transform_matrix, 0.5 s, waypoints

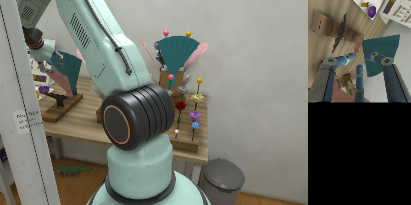R 661 33 207, 47 -39 -79, 52 -60 61, 30, tips 0 -23 147, 20 12 147, -19 11 147. Base. Camera -376 212 570, 71 -51 -47, -55 -83 7
matrix: 0.711 0.523 0.469 0.661 0.698 -0.600 -0.390 0.033 0.078 0.605 -0.792 0.207; gripper: 0.030; thumb: 0.000 -0.023 0.147; index: 0.020 0.012 0.147; middle: -0.019 0.011 0.147
base: 0.000 0.000 0.000

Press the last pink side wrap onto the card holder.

matrix: 0.673 0.556 0.488 0.665 0.736 -0.570 -0.365 0.031 0.075 0.605 -0.793 0.198
base: 0.001 0.000 0.000
